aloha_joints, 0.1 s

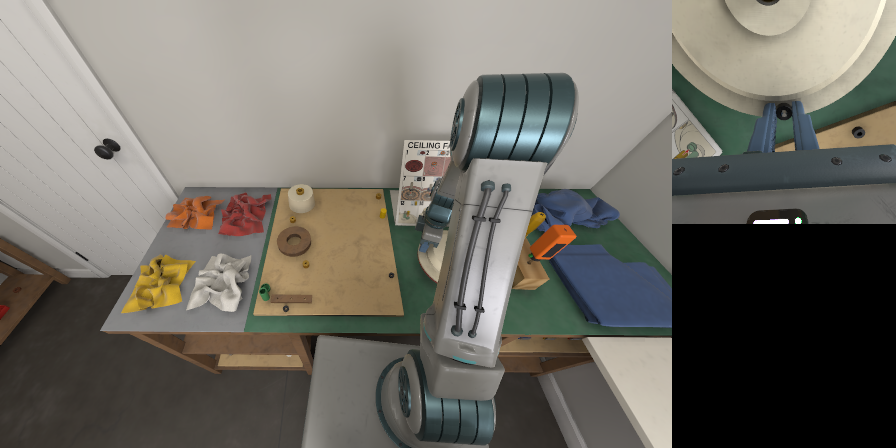R joints -3 28 -15 122 13 31 82, 473 -71 73, 0 0 -100, -97 25 0, 16. Torso joints 529. Base. Camera 0 158 716, 64 7 -77, 10 -99 0
[-0.050, 0.495, -0.259, 2.129, 0.233, 0.545, 1.439, 0.14, 0.529, 0.000, 0.000, 0.000]

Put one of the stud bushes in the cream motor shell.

[-0.048, 0.499, -0.256, 2.129, 0.236, 0.540, 1.437, 0.11, 0.529, 0.000, 0.000, 0.000]
